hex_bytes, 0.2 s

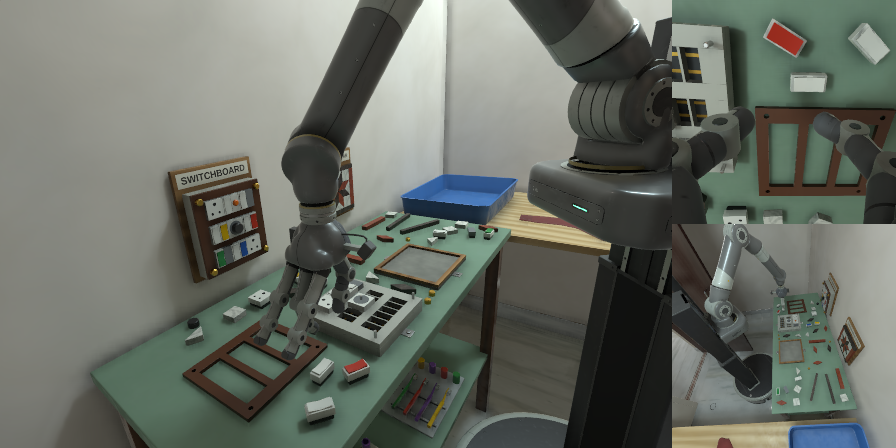R -45 352 534, -2 100 -2, -60 -3 -80, 50, tips 0 -37 175, 30 122 159, 0 36 178, -30 123 159. Base. Camera 1291, -2 33 94, 100 8 0

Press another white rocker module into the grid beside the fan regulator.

83E90A8BA7F18037F4AAA80080080080080A7F4800800800800800800800800800
